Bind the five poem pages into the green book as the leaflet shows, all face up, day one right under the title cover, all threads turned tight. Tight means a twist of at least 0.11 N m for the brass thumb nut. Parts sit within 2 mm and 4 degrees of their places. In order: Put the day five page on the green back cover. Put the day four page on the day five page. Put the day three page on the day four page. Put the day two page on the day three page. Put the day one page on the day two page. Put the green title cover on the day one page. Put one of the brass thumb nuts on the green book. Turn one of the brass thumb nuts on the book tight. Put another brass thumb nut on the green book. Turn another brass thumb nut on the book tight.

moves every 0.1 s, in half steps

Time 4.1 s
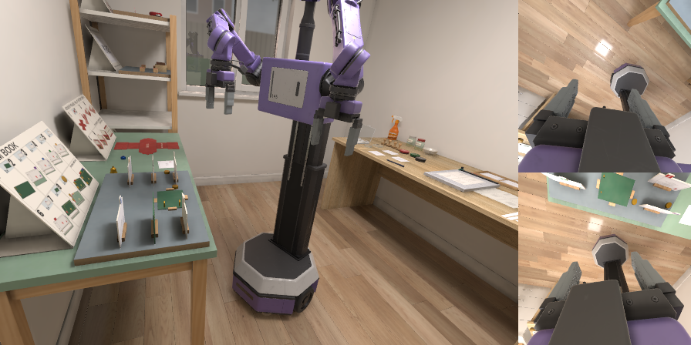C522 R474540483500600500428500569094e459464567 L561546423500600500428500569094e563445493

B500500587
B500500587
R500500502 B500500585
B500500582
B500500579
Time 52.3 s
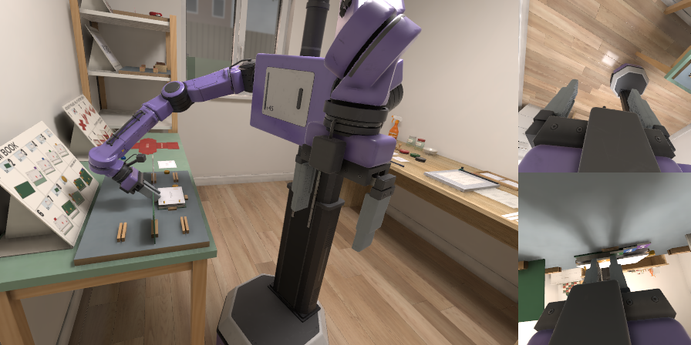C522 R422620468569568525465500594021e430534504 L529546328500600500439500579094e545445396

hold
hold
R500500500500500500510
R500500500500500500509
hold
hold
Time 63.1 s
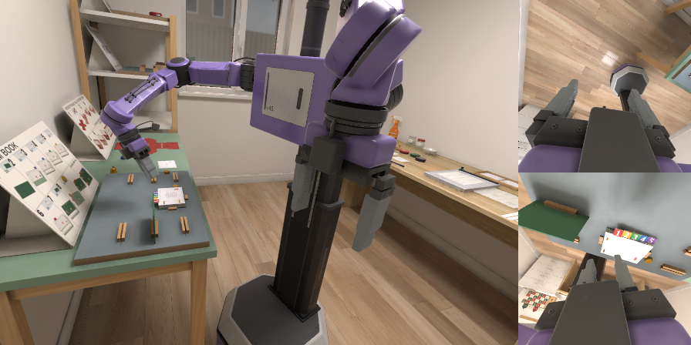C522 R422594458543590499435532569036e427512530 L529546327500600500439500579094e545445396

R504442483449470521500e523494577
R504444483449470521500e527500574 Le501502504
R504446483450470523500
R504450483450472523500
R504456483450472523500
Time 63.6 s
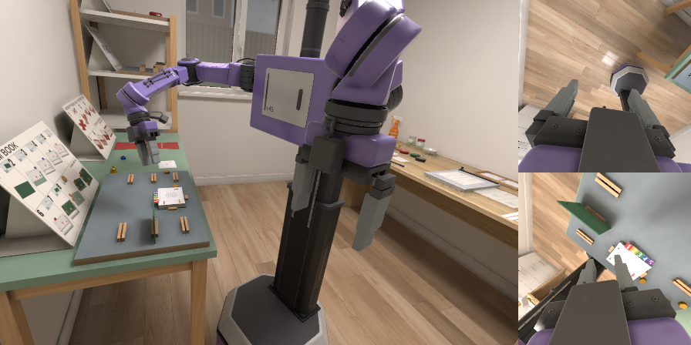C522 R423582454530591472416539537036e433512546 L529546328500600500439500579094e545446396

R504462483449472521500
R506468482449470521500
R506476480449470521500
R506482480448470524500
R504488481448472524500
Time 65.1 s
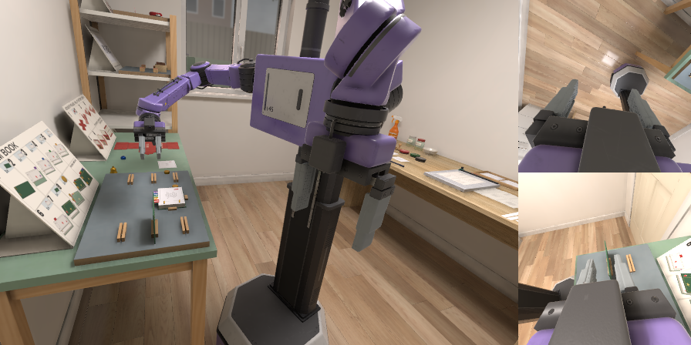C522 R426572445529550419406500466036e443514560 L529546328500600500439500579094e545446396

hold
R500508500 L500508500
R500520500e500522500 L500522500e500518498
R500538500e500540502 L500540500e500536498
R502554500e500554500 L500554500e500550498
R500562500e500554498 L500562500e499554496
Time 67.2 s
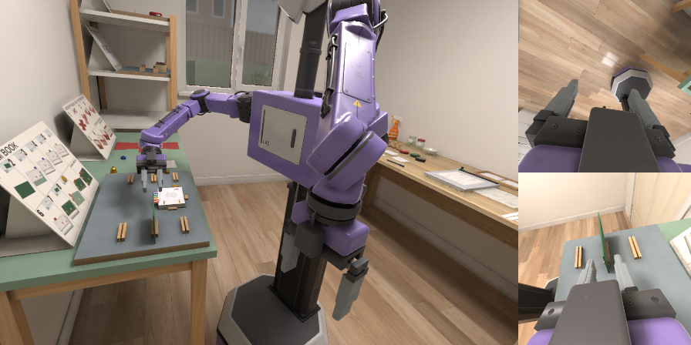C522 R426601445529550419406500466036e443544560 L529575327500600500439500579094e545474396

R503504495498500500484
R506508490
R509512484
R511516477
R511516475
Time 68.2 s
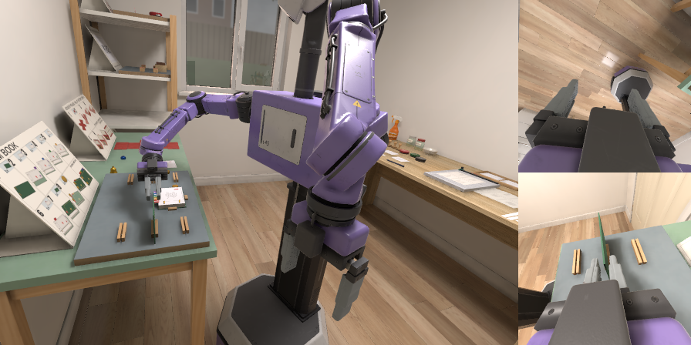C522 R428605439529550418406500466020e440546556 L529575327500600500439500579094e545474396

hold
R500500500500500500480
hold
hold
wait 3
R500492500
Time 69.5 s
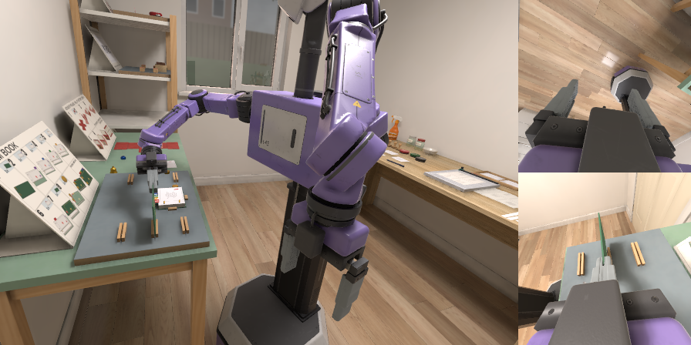C522 R428599441531550419406504467002e441543559 L529575327500600500439500579094e545474396

R485490554517504464500
R486496556518504461500
R484498557520504459500
R486498556520504459500
R486500556520502461500
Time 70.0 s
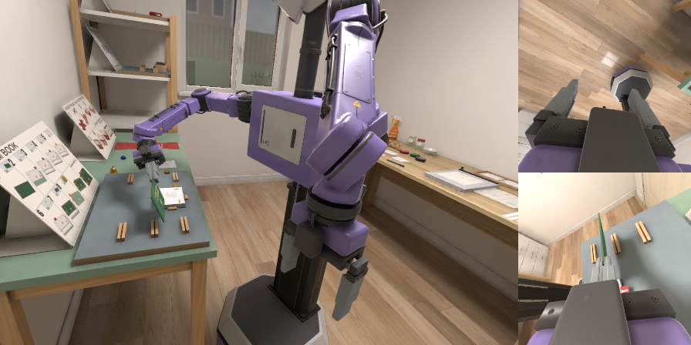C522 R425597453543550425411536473002e443542562 L529575327500600500439500579094e545474396

R487502554518502461500
R487506552520504461500
R488508550520504461500
R490510547520504461500
R492512545518504461500
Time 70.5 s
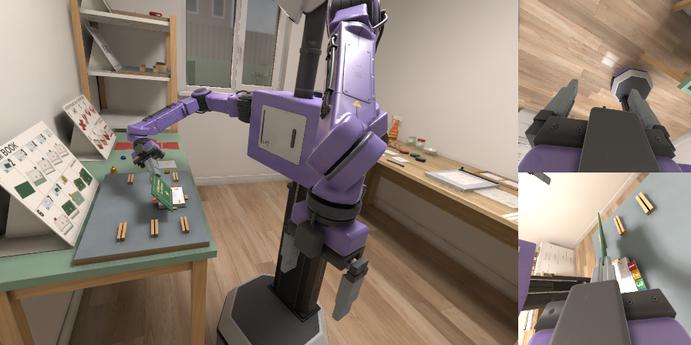C522 R422598465555546431425564483002e443542561 L529575327500600500439500579094e545474396

R493516541518504461500
R494518538518504461500
R494520536520504461500
R494522536520504461500
R495524534520504461500
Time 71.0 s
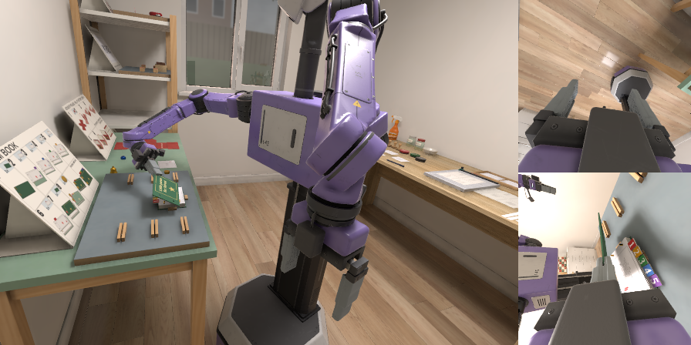C522 R421602474566537435448585496002e441544559 L529575327500600500439500579094e545474396

R497524533518504461500
R497524531518504461500
R495524534518504463500
R495524532518504463500e489522480
R494522530519504465500
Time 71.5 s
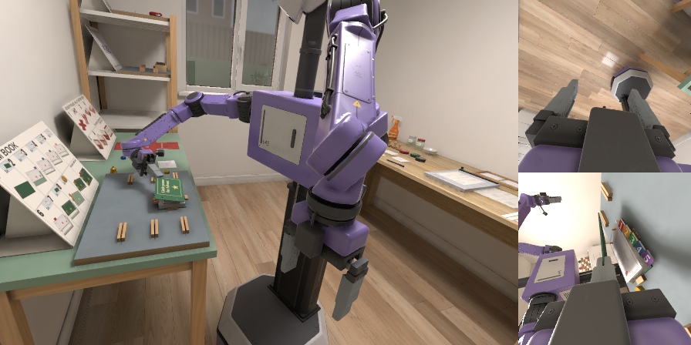C522 R419607481573525437475596510002e438547554 L529575327500600500439500579094e545474396

R497518525516502470500
R498514519511502477500
R499510513507502484500
hold
R500502502501500496500
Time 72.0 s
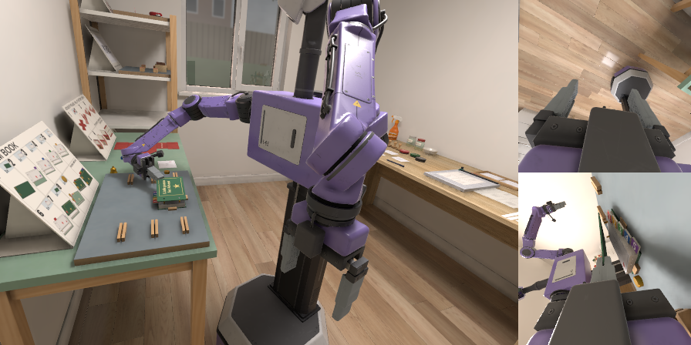C522 R419611485576518437493598519002e437550551 L529575327500600500439500579094e545474396

R500500500
hold
hold
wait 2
R500502500
R502506502
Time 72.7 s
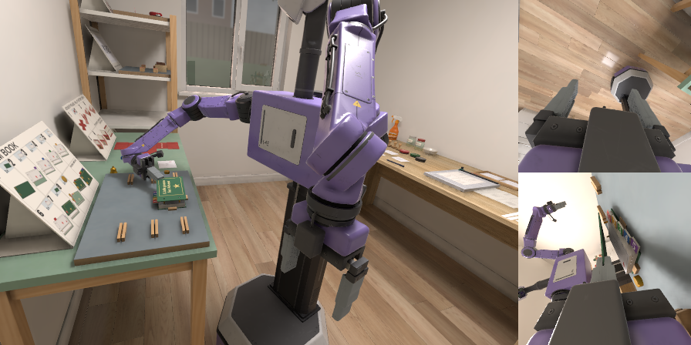C522 R419611485576517437493598519002e436550550 L529575327500600500439500579094e545474396

R502510502
R502512500502502502500
R500512500
R500510500
R500508500
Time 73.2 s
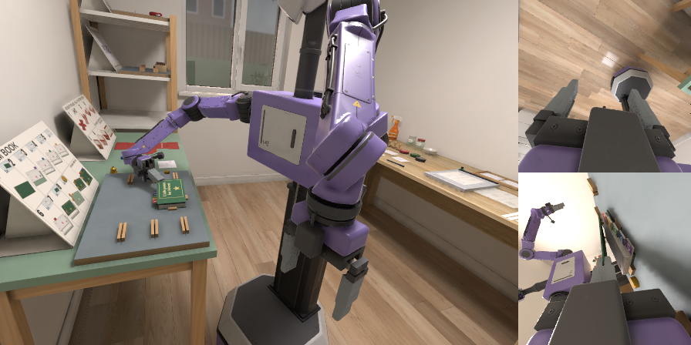C522 R419613485575519437493598520002e436551550 L529575327500600500439500579094e545474396

R500506500
hold
hold
hold
hold
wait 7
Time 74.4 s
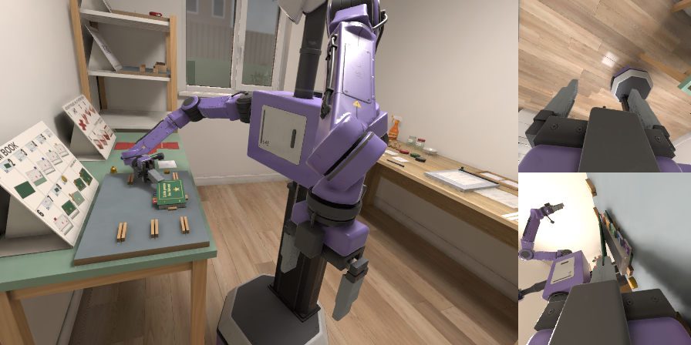C522 R419614485575519437493598520002e436551550 L529575327500600500439500579094e545474396

hold
hold
hold
hold
hold
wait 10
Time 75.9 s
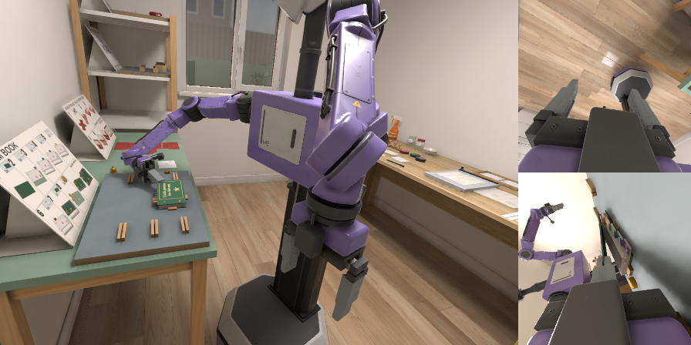C522 R419614485575519437493598520002e436551550 L529575327500600500439500579094e545474396

hold
hold
R500500500500500500511
hold
R500500500500500500511
hold
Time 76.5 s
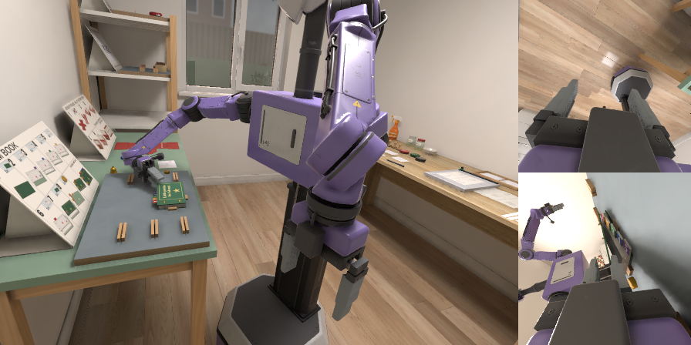C522 R419614485575519437493598520024e436551550 L529575327500600500439500579094e545474396

R502500500500500500509
hold
hold
R498500502
R497498505
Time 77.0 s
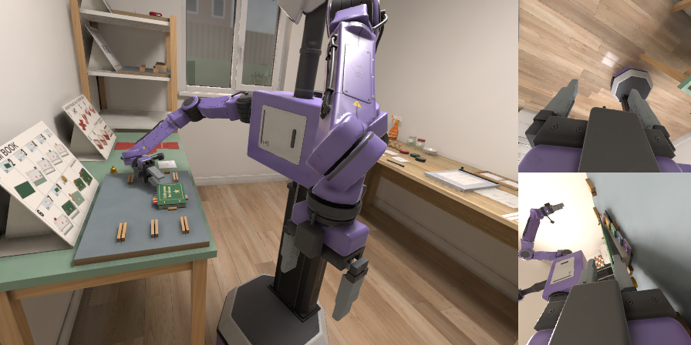C522 R419614486575519437493598520033e436551550 L529575327500600500439500579094e545474396

R492498512
R490498519
R487498523
R487496525
R489482523
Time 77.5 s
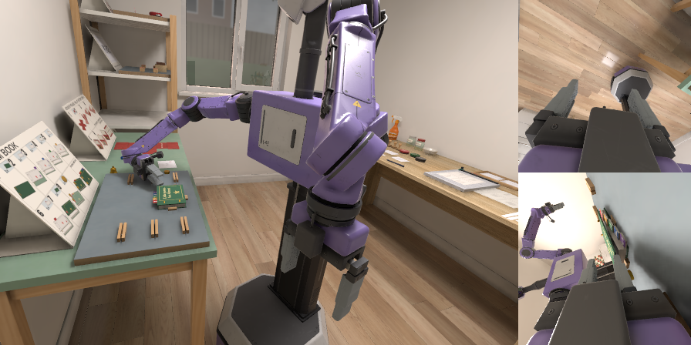C522 R417613490575519437493598520033e436551550 L529575327500600500439500579094e545474396

R492458518500498500507
R499444515503492512500
R509444512506484529500
R519456512510476547500
R523470511514470554500
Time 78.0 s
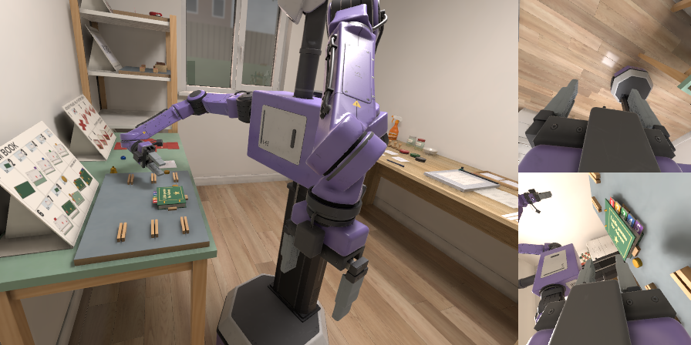C522 R418603493576536446472593523040e440545557 L529575327500600500439500579094e545474396

R523480511515468558500
R521486512515468560500
R519492512515468560500
R519500512515468560500
R517510513515466560500
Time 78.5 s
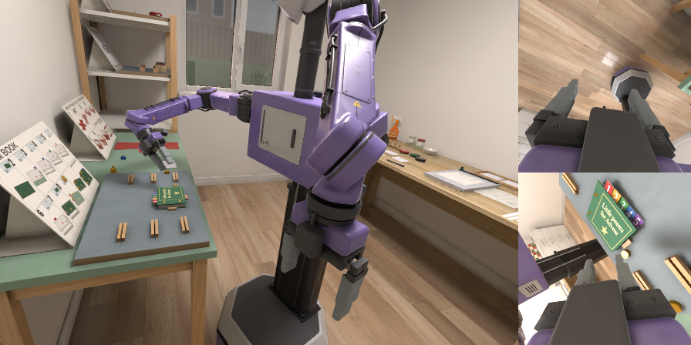C522 R423601496561573470429567520040e448540567 L530575327500600500439500579094e545474396

R517520513515466560500
R517530511515468560500
R517542511515468560500
R517550511515468560500
R515556511515470558500
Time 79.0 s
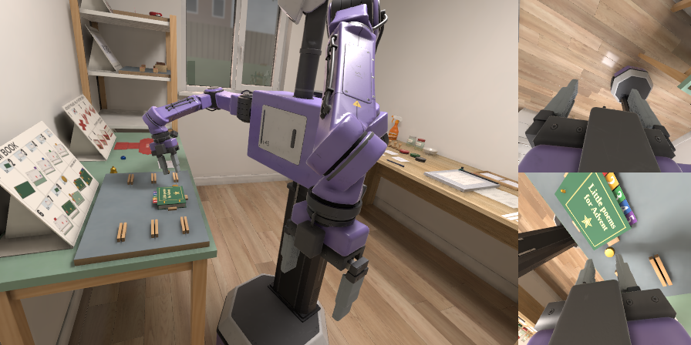C522 R426610498526596492404526505040e455540572 L530575327500600500439500579094e545474396

R512550508513474550500
R510542506509478541500
R507528505506484529500
R505516503504490518500e503494503
R502506502502496510500
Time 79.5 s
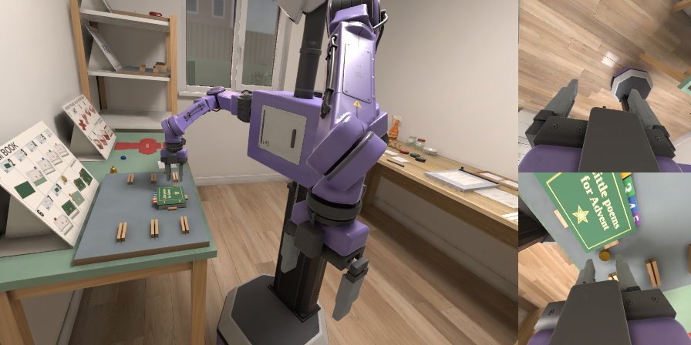C522 R428617499501600500400501492040e458540574 L530575327500600500439500579094e545474396

hold
R500502500
hold
hold
R500504500500500500495
R500510500
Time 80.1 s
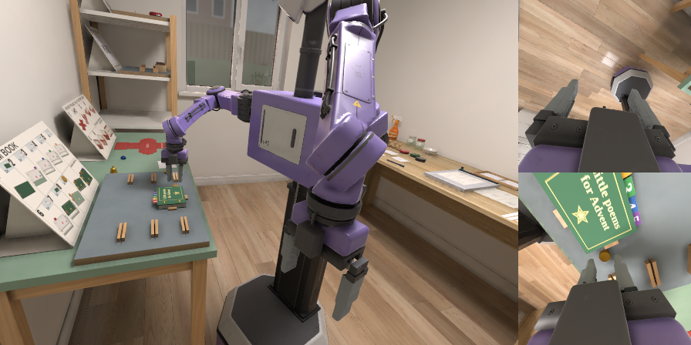C522 R428618499500600500400500492035e458539574 L529575327500600500439500579094e545474396

R500518500
R500524500
R498528500
R500528500
R500524500
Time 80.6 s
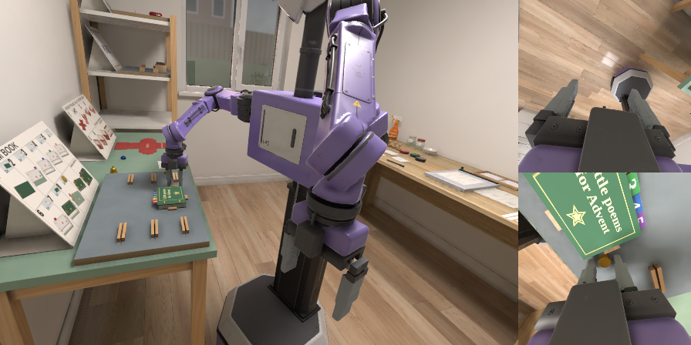C522 R428623499500600500400500492035e456540573 L529575327500600500439500579094e545474396

R500518500
R500510500
R500506500
hold
hold
hold
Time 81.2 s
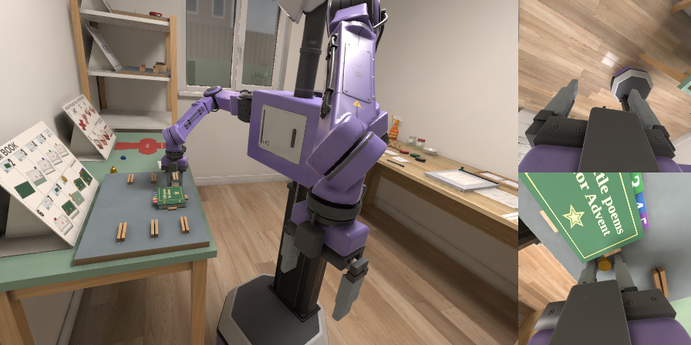C522 R428625499500600500400500492035e456540572 L529575327500600500439500579094e545474396

R500500500500500500465
hold
hold
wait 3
R500488500500494500500
R500476500500488500500
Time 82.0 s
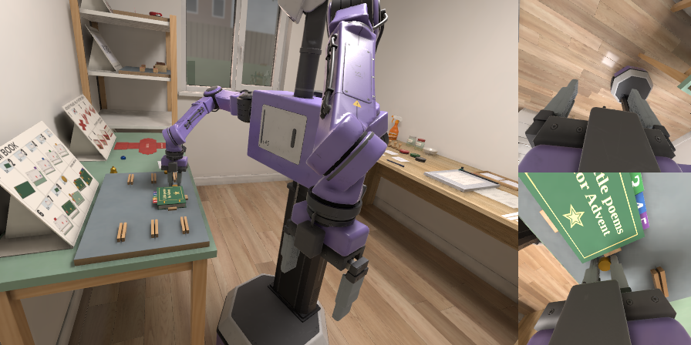C522 R428625499500600500400500491023e456540572 L529575327500600500439500579094e545474396

R500456498500476500500
R501444494500462500500
R501450477502434500500
R503468460502410500500
R502486446502394500500
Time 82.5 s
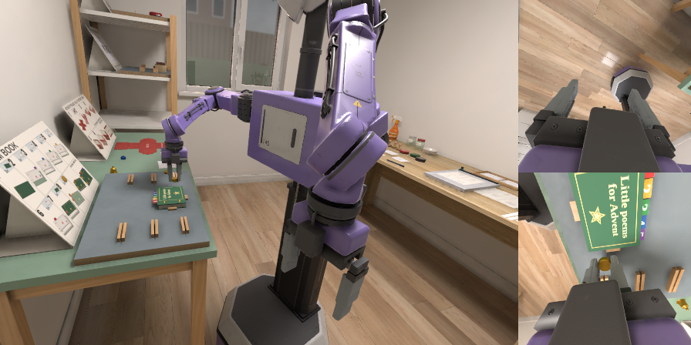C522 R428615496499600500411500455023e455540572 L530575328500600500439500579094e545474396

R503492440500390498500
R503496440500388498500
R503496440500388500500
R504496442498388500500
R503496440498388500500e461506453
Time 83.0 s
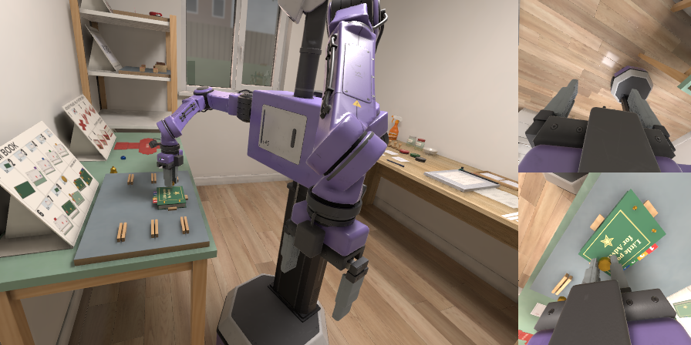C522 R429614483500600501477501403023e444540562 L529575327500600500439500579094e545474396

R503496440498388500500e462508451
R503496440500388500500e462510449
R503494440500388500500e464506449
R503496440500390500500e466506448
R503496442498392500500e472510447
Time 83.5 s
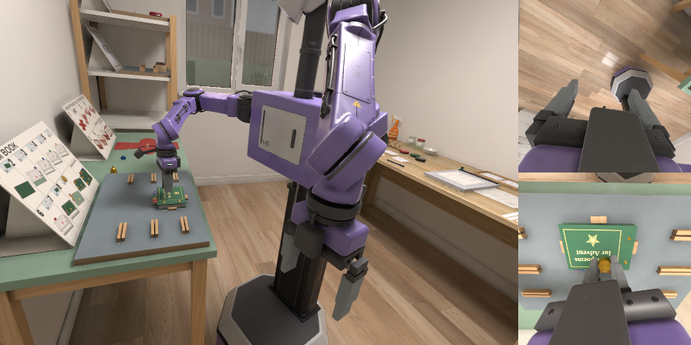C522 R429613469500600501559501419023e436542551 L529575327500600500439500579094e545474396

R504496446500398500500
R504496454500412498500
R502498465500432500500
R501498477498456500500
R501498487498476500500
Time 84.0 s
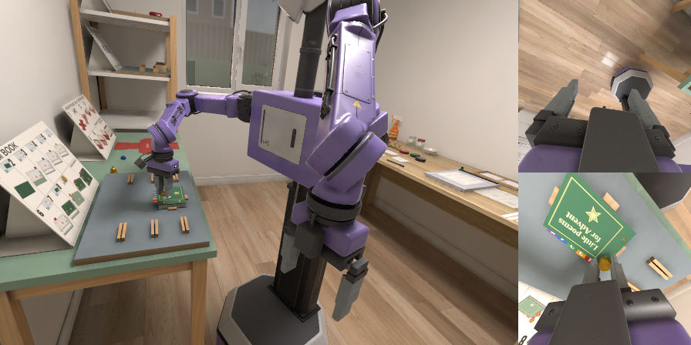C522 R430613460500600501595500469023e431543542 L529575327500600500439500579094e545474396

hold
R500500498500496500500
hold
hold
hold
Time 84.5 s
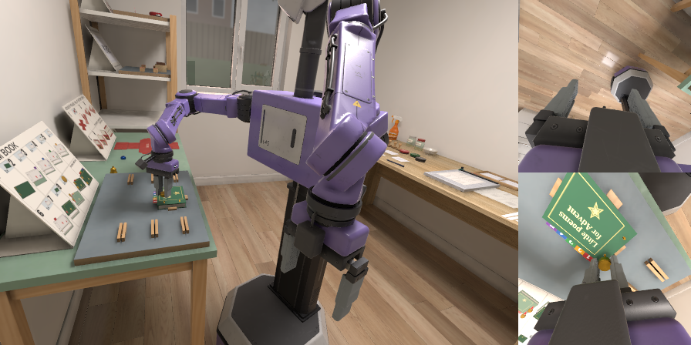C522 R430613459500600500597500474023e431543541 L529575327500600500439500579094e545474396

R500504500
R500510500
R500520500
R500528500
R500526500
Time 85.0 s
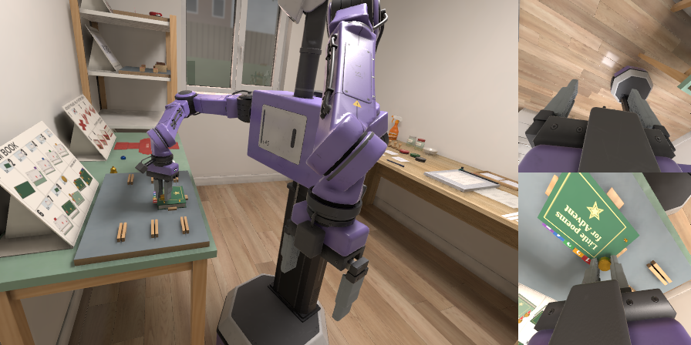C522 R430617459500600500597500474023e431544541 L529575327500600500439500579094e545474396

R502520500
R502512502
R502510500
R500508500
R500506500
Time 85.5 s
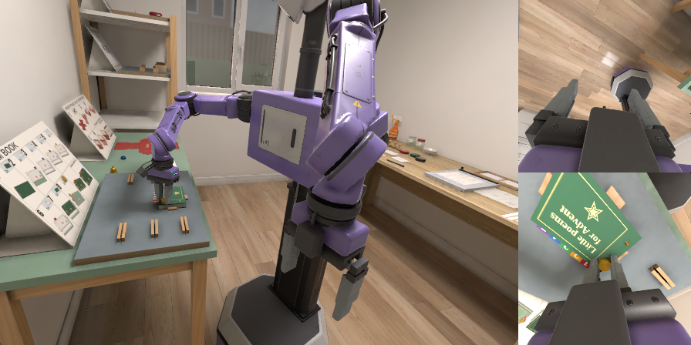C522 R430619459500600500597500474023e431545540 L530575327500600500439500579094e545474396

hold
hold
hold
R500504500500546500500
R500504500500592500500e499502496
R500504500500626500500
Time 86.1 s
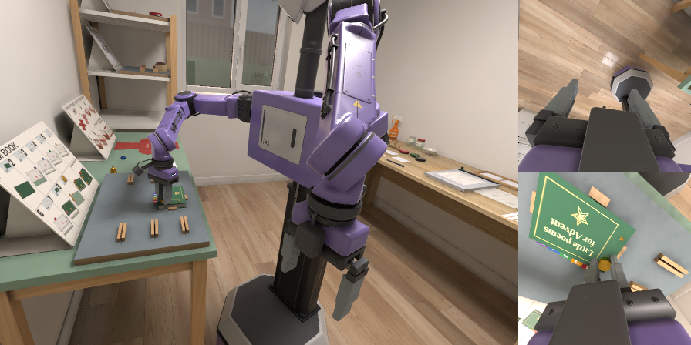C522 R430619459500600500583500444023e430545540 L530575328500600500439500579094e545474396

R500504500500634500500
R500504500500636500500e499498496
R500504500500636500500
R500504500500636500500
R500504500500638500500
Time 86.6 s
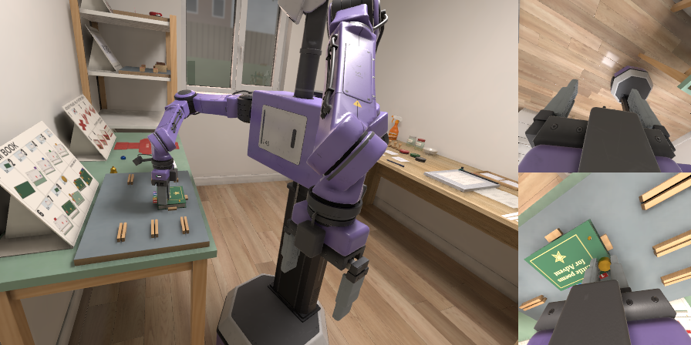C522 R430619459500600500494500400023e430544540 L530575327500600500439500579094e545474396

R500504500500638500500e499498496
R500504500500636500500
R500504500500636500500
R500504500500636500500
R500504500500636500500e499496494
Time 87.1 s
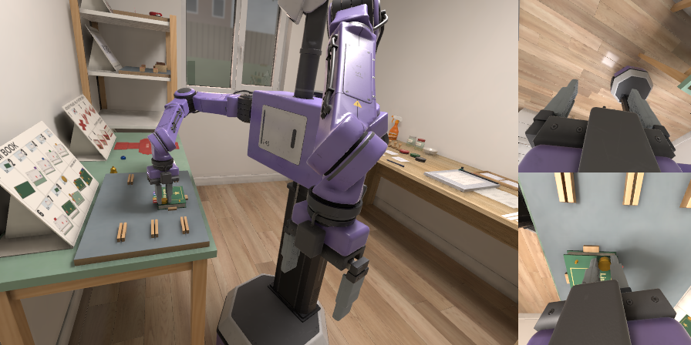C522 R430619459500600500411500455023e430542539 L530575327500600500439500579094e545474396

R500504500500636500500
R500504500500636500500
R500504500500636500500e499496496
R500504500500638500500
R498504500500638500500
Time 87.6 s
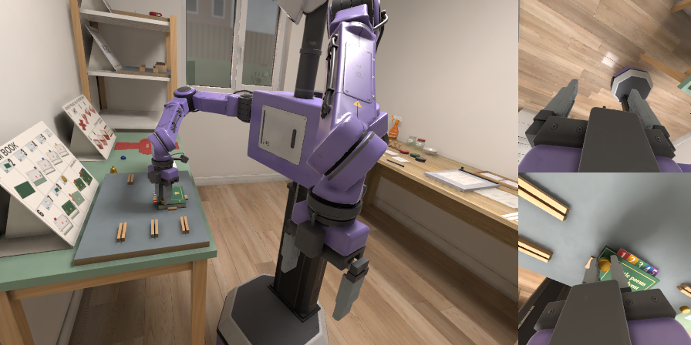C522 R430619459500600500416500555023e430540539 L530575327500600500439500579094e545474396

R498504500500636500500e499494496
R498504500500636500500
R498504500500636500500e500498498
R498504500500636500500
R498504500500636500500e498496498
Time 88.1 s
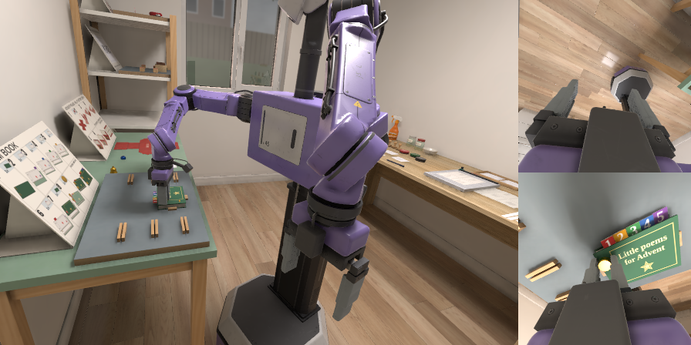C522 R430619459500600500504500600023e430539538 L530575327500600500439500579094e545475396

R498504500500630500500
R498504500500600500500
R498504500500564500500
R500504500500536500500
R500504500500526500500
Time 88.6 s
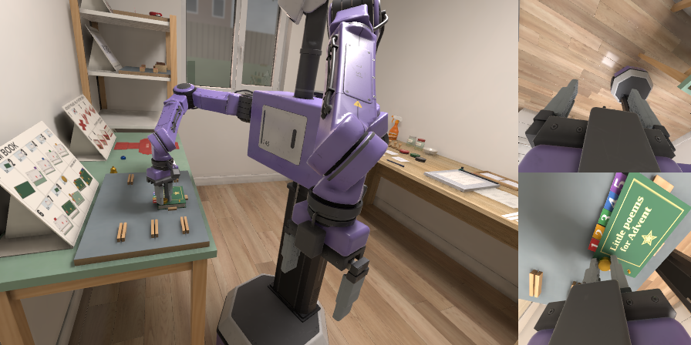C522 R430619459500600500560500580023e429537538 L530575327500600500439500579094e545474396

R500504500500524500500e498508500
R500504500500526500500
R500504500500526500500
R500504500500526500500
R500504500500524500500
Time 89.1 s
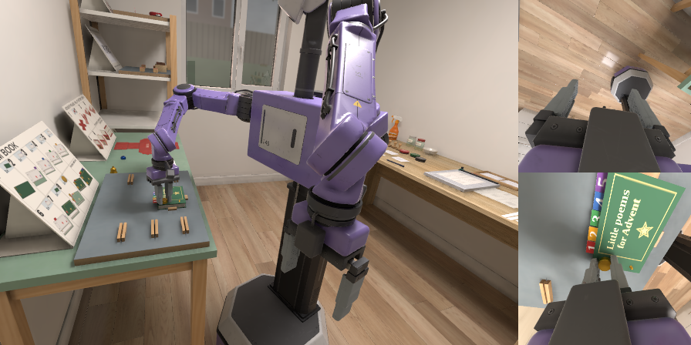C522 R430619459500600500574500567023e429538538 L530575327500600500439500579094e545474396

R509506494500522498500e495460477
R507506496500522498500e495404450
R507506496500530498500e505342411
R502506502502538498500e524324388
R499504504502546500500e540340376
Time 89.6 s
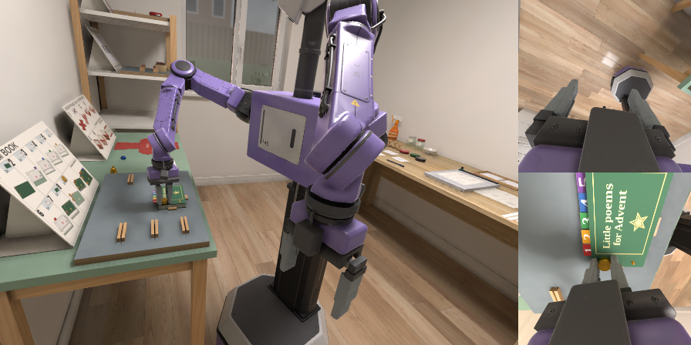C522 R430620458501600499587500549023e430515526 L529575328500600500439500579094e545474396

R497504507502548502500e549376380
R499502504502546502500e550408393
R499502504502546500500e549434405
R499502504502554500500e555444404
R499502504502568502500
